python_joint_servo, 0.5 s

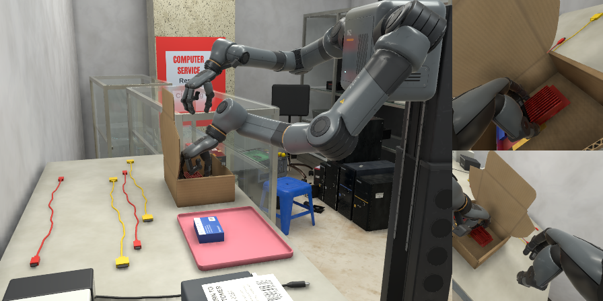R joints 25 69 -28 120 59 -62 24, 571 -238 213, 0 0 -100, 91 42 0, 36, tips 17 21 124, 26 73 125, 6 72 125, -13 40 67. L joints 34 12 -58 83 -2 -82 79, 580 -17 38, 0 1 -100, -97 -25 0, 44, tips 18 -16 124, 26 -77 125, 6 -76 124, -14 -43 56. Torso joints 759. Base. Camera 528 1137 419, -3 -97 -25, -100 4 0
right.servo_j([0.434, 1.199, -0.493, 2.098, 1.025, -1.075, 0.419])
right.gripper.move(0.036)
right.move_thumb(0.017, 0.021, 0.124)
right.move_index(0.026, 0.073, 0.125)
right.move_middle(0.006, 0.072, 0.125)
right.move_ring(-0.013, 0.040, 0.067)
left.servo_j([0.594, 0.211, -1.005, 1.441, -0.029, -1.425, 1.376])
left.gripper.move(0.044)
left.move_thumb(0.018, -0.016, 0.124)
left.move_index(0.026, -0.077, 0.125)
left.move_middle(0.006, -0.076, 0.124)
left.move_ring(-0.014, -0.043, 0.056)
torso.move(0.759)
base.move(0.000, 0.000, 0.000)

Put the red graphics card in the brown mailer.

right.gripper.move(0.035)
right.move_index(0.026, 0.072, 0.125)
right.move_middle(0.006, 0.073, 0.125)
left.servo_j([0.584, 0.204, -1.018, 1.401, -0.042, -1.388, 1.391])
left.gripper.move(0.029)
left.move_thumb(0.020, -0.042, 0.118)
left.move_index(0.025, -0.064, 0.122)
left.move_middle(0.006, -0.063, 0.121)
left.move_ring(-0.013, -0.043, 0.056)
